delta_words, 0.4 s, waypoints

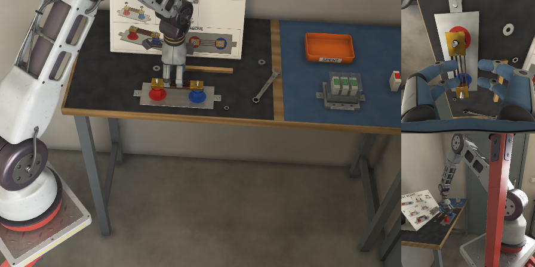R -42 1182 1143, 0 100 0, 8 0 100, 33, tips 18 -24 130, 18 24 130, -18 25 131, -18 -24 130. Base. Camera 2095, 2 78 62, 100 -3 0

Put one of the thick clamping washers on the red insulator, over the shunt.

R left 35 down 14 away 76 tipaway 0 close 1t500500500i500499499m500500499r500500500 B500500500
